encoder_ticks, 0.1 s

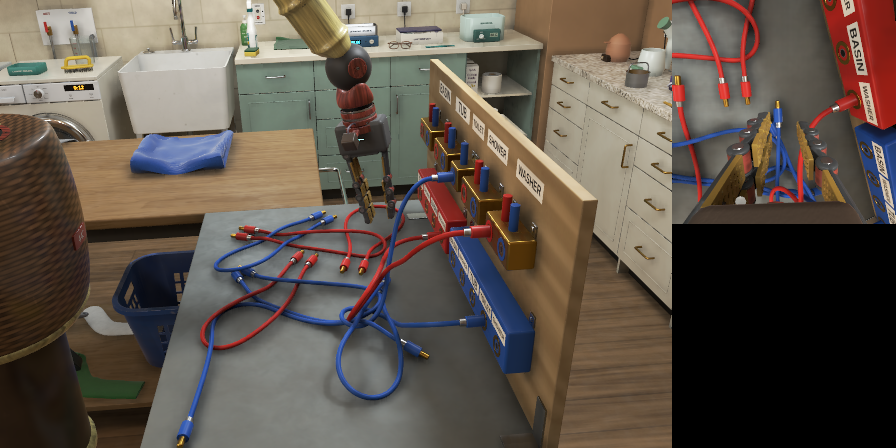R joints -9 48 21 75 -11 25 -52, 744 92 163, 18 -5 -98, 93 -32 19, 30. Torso joints 484. Base. Camera 593 -995 664, 5 90 -44, 100 -8 -4
1944,2599,2286,2907,1922,2334,1454,30,484,0,0,2048

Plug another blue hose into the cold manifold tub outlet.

1947,2658,2297,2870,1921,2293,1456,30,484,0,0,2048
